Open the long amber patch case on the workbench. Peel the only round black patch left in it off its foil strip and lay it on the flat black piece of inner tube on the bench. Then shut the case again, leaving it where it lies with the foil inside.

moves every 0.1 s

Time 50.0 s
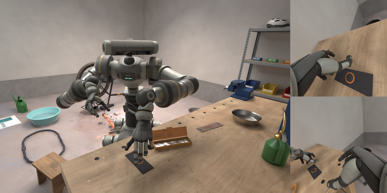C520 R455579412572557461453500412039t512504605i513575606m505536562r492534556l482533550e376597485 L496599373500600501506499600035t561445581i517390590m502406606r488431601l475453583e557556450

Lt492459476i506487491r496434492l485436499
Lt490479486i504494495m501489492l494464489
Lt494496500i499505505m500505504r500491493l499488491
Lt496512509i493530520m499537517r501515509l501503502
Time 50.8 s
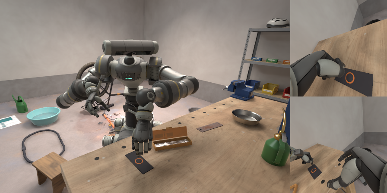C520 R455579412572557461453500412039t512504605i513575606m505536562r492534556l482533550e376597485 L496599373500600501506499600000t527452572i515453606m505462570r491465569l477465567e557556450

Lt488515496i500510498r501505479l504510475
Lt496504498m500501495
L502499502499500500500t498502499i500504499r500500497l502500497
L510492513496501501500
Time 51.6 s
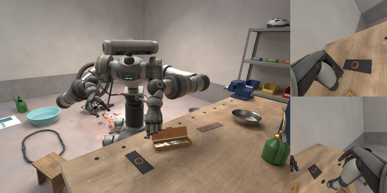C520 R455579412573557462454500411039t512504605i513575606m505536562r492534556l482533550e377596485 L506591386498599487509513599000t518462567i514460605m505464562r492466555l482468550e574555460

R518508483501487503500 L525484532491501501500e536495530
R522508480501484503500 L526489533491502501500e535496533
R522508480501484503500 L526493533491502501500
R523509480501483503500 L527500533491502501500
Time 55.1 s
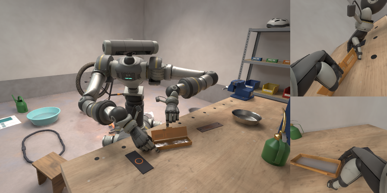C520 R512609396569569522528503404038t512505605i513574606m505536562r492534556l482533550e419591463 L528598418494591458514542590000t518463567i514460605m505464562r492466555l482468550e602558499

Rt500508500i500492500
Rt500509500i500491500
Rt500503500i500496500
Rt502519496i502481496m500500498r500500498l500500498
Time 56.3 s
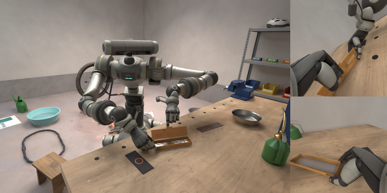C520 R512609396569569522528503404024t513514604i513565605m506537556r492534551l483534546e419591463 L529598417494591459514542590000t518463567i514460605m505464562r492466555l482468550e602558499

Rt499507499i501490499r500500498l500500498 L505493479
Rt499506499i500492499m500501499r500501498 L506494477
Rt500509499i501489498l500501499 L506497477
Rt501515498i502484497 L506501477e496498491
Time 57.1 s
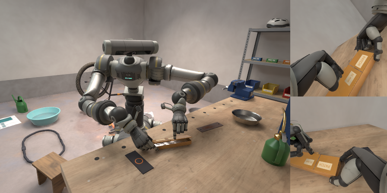C520 R512609396569569522528503404025t512513604i513564605m506537553r491535548l482535543e419591463 L534601399494591459514542590000t518463567i514460605m505464562r492466555l482468550e598559492

Rt502521496i502479495 L501513497
Rt502519496i501482496 L500509499
Rt502516497i501485497 L500507500
R500500500t502513498i501487498 L500508500
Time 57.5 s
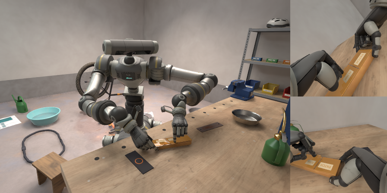C520 R512609396569569522528503404025t512513604i512564605m506537553r492536547l482535543e419591464 L534604399494591458514542590000t518463567i514460605m505464562r492466555l482468550e598560491

Rt501512498i501488498 L500510500
Rt501511498 L500511500
Rt501512499 L500511500
Rt501515498i502483497 L500511500
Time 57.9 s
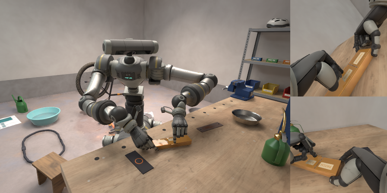C520 R512608396569569522528503404025t512514604i512565605m506537553r492536547l482535543e419591464 L534604399494590457514543589000t518463567i514459605m505464562r492466555l482468550e598561491

Rt502519496i503478495
hold
Rt502518496i503480495
Rt501509499i501489499 L500505499
Rt500499500i499500500 L500495499i500502499
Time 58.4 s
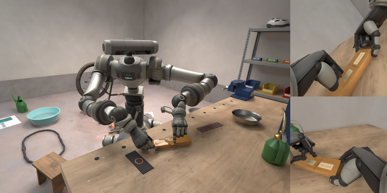C520 R512609396569569522528503404026t512513604i513565605m506537553r492536547l482535543e419591464 L534604399494591458514543590000t518463567i514459605m505464562r492466555l482468550e598561491

Ri499501500 L500487499503499500500
L499481500504497501500
Rt500501500i500502500 L499483501507494501500
Rt500499500 L499490501511491501500i500501500
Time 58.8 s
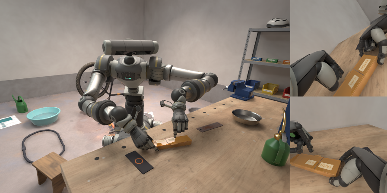C520 R512608396569569522528503404028t512512604i512567605m506537553r492536547l482535543e419591463 L534598399495594465507535594000t518463567i515461604m505464562r492466555l482468550e598559490

R498500499t500495500i500505500 L498495502514489501500e492492485
R494498498t500492500i500508500m500499504r500500501l501498502 L498497502515488502500i500500501
R491497498t500490500i500510500m500499506r500498505l500498504 L498497502515487502500i500499500
R491497498t501489500i501510500m500499507r500499504l500499503e496501502 L498498502515487502500
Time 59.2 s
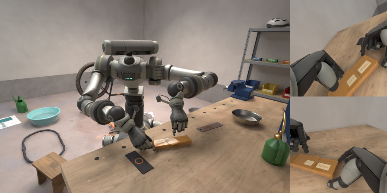C520 R510607395569569522528503404041t512503605i512576606m506536558r492535550l482533545e418591463 L533596401496599486487513598000t518463567i515461604m505464562r492466555l482468550e594556483

R491497498t501490500i501508500m500500505r500498504l500500505e497502502 L498498502516487502500
R490497498t501494500i500505500m500500503r500499504 L499497501516488502500
R487494497r500499504 L499498501512491501500i500499500
R482488495m500500501r500500502
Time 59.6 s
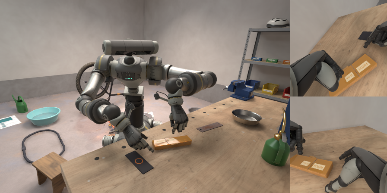C520 R504605394569569522528503404052t513496605i512583605m506536561r492533554l482533549e415591464 L532595402493600505472493596000t518463567i515462604m505464562r492466555l482468550e589554476

R478481494r500500502l500500501 L500500500501499500500
R473476493r500500501 Li500499500
R471475493 Li499498501
R471474493
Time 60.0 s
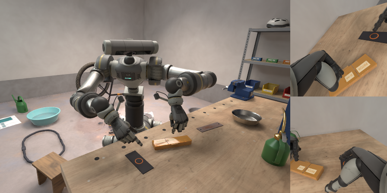C520 R493594390569569522528503404051t513496605i512583606m506536562r492534555l482533550e409586463 L532595402493600505472493596000t518463567i515462604m505464562r492466555l482468550e589554475

R471474493 Li500499501
R471473493 Li500499500
R477480494 Li500499500
R490490497
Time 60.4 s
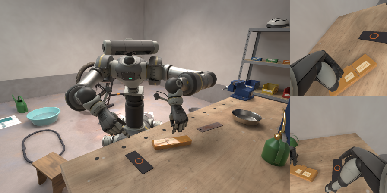C520 R482584387569569522528503404051t513496605i512583606m506536562r492534555l482533550e403580462 L533595402493600505472493596000t518463567i515460604m505464562r492466555l482468550e589554475

hold
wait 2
Lt500500502i500497501
Lt499502515i498485503
R500501500 Lt497516532i497468503
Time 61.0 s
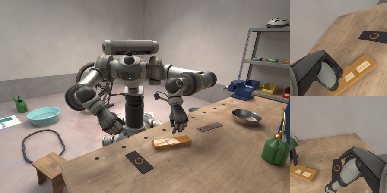C520 R482584387569569522528503404051t513496605i512583606m506536562r492534555l482533550e403580462 L533595402493600505472493596000t518463571i514456605m505464562r492466555l482468550e589554475

Lt496536535i498459500
Lt496544522i500465497
hold
Lt499518498
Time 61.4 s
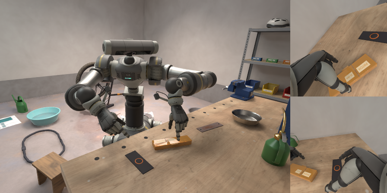C520 R482584387569569522528503404051t513496605i512583606m506536562r492534555l482533550e403580462 L533595402493600505472493596047t513499605i512416605m505464562r492466555l482468550e589554475

hold
hold
Lt500502500
hold
hold
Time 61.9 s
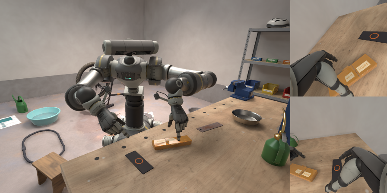C520 R482584387569569522528503404051t513496605i512583606m506536562r492534555l482533550e403580462 L533595402493600505472493596061t513511603i513411604m505464562r492466555l482468550e589554475

L500501500t500499500i500502501
L499508500t500496501i500508501
L499515501t500492501i500509501
L499517501t500490501
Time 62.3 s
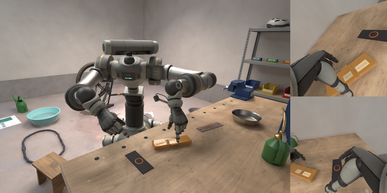C520 R482584387569569522528503404051t513496605i512583606m506536562r492534555l482533550e403580462 L532599402493600505472493596054t513508604i513419605m505464562r492466555l482468550e589555475

L500516501t500491501i500503500
L500514500t500491503i500512501m500500499r500500499l501499499
L500513500t500506499i500503500m500499500r500500501l501499500
L500511500t500506498r500500501
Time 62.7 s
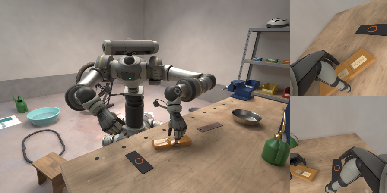C520 R482584387569569522528503404051t513496605i512583606m506536562r492534555l482533550e403580462 L532604402493600505472493596041t513498606i513426606m505464562r492466555l482467550e589558475

L499510500t500503498m500500501
L499506500t500498499
Lt500496500r500500499
Lt500493501i500506501m500500499
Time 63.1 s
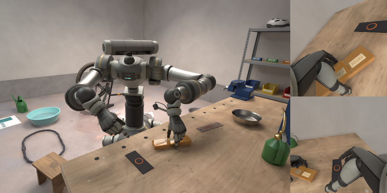C520 R482584387569569522528503404051t513496605i512583606m506536562r492534555l482533550e403580462 L532608402493600505472493596046t513502604i513424605m505463563r492466556l482467550e589559475

Lt500497500i499500500
Lt500499500i500502500
Lt500498500i500503500
Lt500495500i500508500
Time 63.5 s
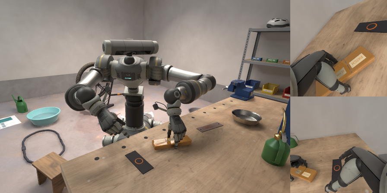C520 R482584387569569522528503404051t513496605i512583606m506536562r492534555l482533550e403580462 L532608402493600505472493596041t513498605i513426605m505463562r492466555l482467550e589559475

Lt500491500i500510500m500500501
Lt500491500i500504500
Lt500491500i500504500
Lt500499500i500504500m500500499
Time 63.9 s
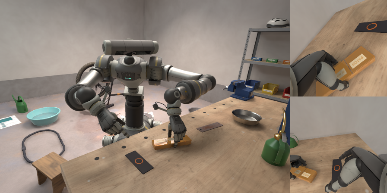C520 R482584387569569522528503404051t513496605i512583606m506536562r492534555l482533550e403580462 L532608402493600505472493596029t513490605i513434605m505463563r492466555l482467550e589559475

Lt500497500i501510499m500500497r500500498l500500498
Lt501493499i502514498
Lt501490499i501511498m500500497r500500497
Lt501486498i501511498m500500497l500500498
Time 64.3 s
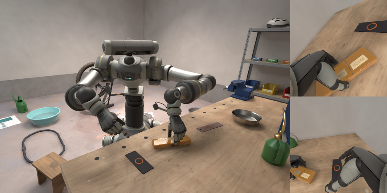C520 R482584387569569522528503404051t513496605i512583606m506536562r492534555l482533550e403580462 L532608402493600505472493596028t513491605i513438605m505463560r492466553l482467548e589559475

Li501512498r500500498
Li501512498m500500497r500500498l501500498
Lr500500498l501499498
L500500500500499500500
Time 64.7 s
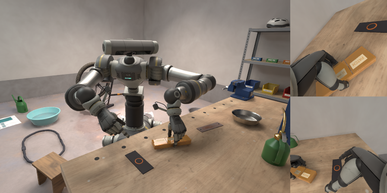C520 R482584387569569522528503404051t513496605i512583606m506536562r492534555l482533550e403580462 L532608402493600505472493596027t513490605i513438605m505463556r492467551l483466546e589559475

L500500498500494500500m500500498r500500498l500500498
L499500496500490500500e493497492
L499500495500488500500
L498500495500487500500m500499498r500499499l500499499
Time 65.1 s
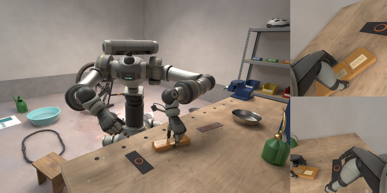C520 R482584387569569522528503404051t513496605i512583606m506536562r492534555l482533550e403580462 L532608401492600504460493591027t513490605i513438605m505463554r492467549l482466544e587558473

L499500495500487500500
L499500495500488500500
L499500495500488499500
L499500495500487499500r499499499l500499499
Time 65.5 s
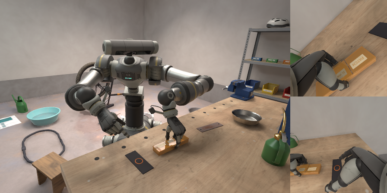C520 R482584387569569522528503404051t513496605i512583606m506536562r492534555l482533550e403580462 L531608398492600503441493580027t513490605i513438605m505462553r492466548l482465544e583559468

L498500495500487500500
L499500495500488500500
L499500495500488500500
L499500495500487500500r500499499
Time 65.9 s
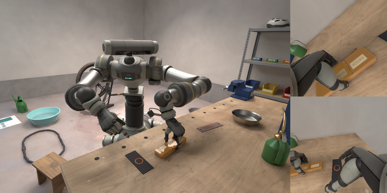C520 R482584387569569522528503404051t513496605i512583606m506536562r492534555l482533550e403580462 L531608396491600501426493567027t513490605i513438605m505462553r491465547l482464543e578560464

L498500495500488500500e489498491
L499500495500488500500
L499500495500488500500
L499500495500488500500
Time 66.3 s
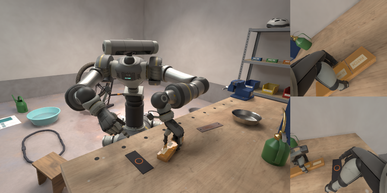C520 R482584387569569522528503404051t513496605i512583606m506536562r492534555l482533550e403580462 L530608393491600500415493553027t513490605i513438605m505462553r491464547l482464543e574560460

L498500495500487500500
L498500496500488499500
L499500497500493499500
hold
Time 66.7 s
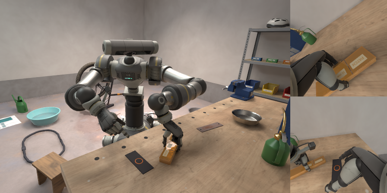C520 R482584387569569522528503404051t513496605i512583606m506536562r492534555l482533550e403580462 L530608392492600498409493540027t513490605i513438605m505462553r491464547l482464543e570560457

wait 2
Lt501494499i501506499
Lt500501500i500501500
Li500499500
hold
Lt500500501i500499500
Lt500501500i500499500
Lt500505500i500495500
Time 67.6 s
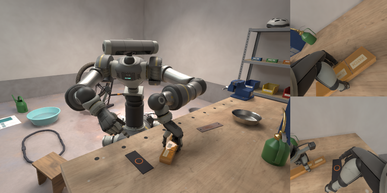C520 R482584387569569522528503404051t513496605i512583606m506536562r492534555l482533550e403580462 L530608392492600498409493540031t513492605i513435606m505462553r491464547l482464543e569560457

Lt500507500i500489500m500501504r500502502l500500502
Lt500509500i500487500m500502506r500502505l500501503
Lt500510500i500488500m500501507r500501504l501502505
Lt500510499i500489500m500500505r500500506l500501503
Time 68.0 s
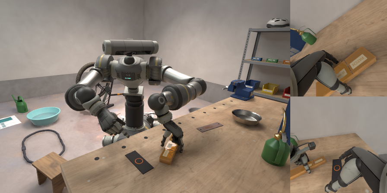C520 R482584387569569522528503404051t513496605i512583606m506536562r492534555l482533550e403580462 L530608392492600498409493540046t513502605i513422606m505464558r492466551l482465546e569560457

Lt500509498i500490498m500499504r500500504
Li500492498m500500502r500500504l500500501
Ll500500501
hold
Ll500500501
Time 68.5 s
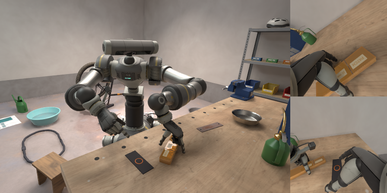C520 R482584387569569522528503404051t513496605i512583606m506536562r492534555l482533550e403580462 L530608392492600498409493540061t513510603i513411604m505464562r492466556l481466549e569560457

hold
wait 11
L500496500
L500490500
L500485501499500500500
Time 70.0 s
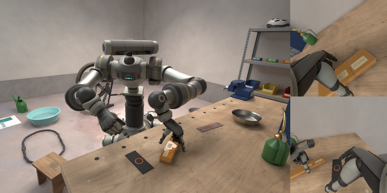C520 R482584387569569522528503404051t513496605i512583606m506536562r492534555l482533550e403580462 L530606392492600498409493540061t513510603i513411604m505464562r492466556l481466549e570560457

L501483502499501500500
L502480504497503500500e507489504
L502477508495505499500
L503474512493507499500
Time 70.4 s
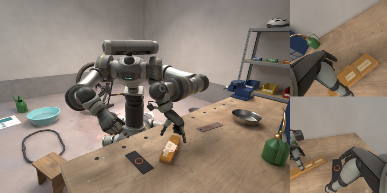C520 R482584387569569522528503404051t513496605i512583606m506536562r492534555l482533550e403580462 L531595394493599493411497546061t513511603i513411604m505464562r492466556l481466549e573555459

L505472514492509499500
L506469515490510498500
L505468516489510498500
L505469517489511498500
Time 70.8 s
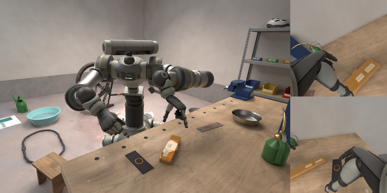C520 R482584387569569522528503404051t513496605i512583606m506536562r492534555l482533550e403580462 L533582401494597478419508558061t513511603i513411604m505464562r492466556l481466549e581552467

L506469517490511498500e521489521
L505476513492508499500
L502489506496504500500
hold
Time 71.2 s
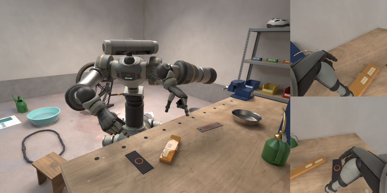C520 R482584387569569522528503404051t513496605i512583606m506536562r492534555l482533550e403580462 L534573405493595469426515565061t513511603i513411604m505464562r492466556l481466549e588549474

hold
hold
hold
hold
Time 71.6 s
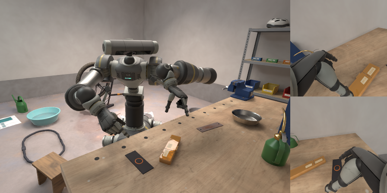C520 R482584387569569522528503404051t513496605i512583606m506536562r492534555l482533550e403580462 L534574405493595470426515565061t513511603i513411604m505464562r492466556l481466549e588549474

hold
L500500500
hold
hold
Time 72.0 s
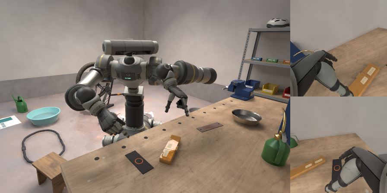C520 R482584387569569522528503404051t513496605i512583606m506536562r492534555l482533550e403580462 L534574405493595470426515565061t513511603i513411604m505464562r492466556l481466549e588549474

hold
hold
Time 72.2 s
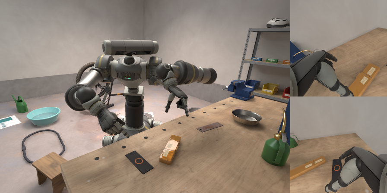C520 R482584387569569522528503404051t513496605i512583606m506536562r492534555l482533550e403580462 L534574405493595470426515565061t513511603i513411604m505464562r492466556l481466549e588549474

hold
hold
hold
hold
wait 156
done
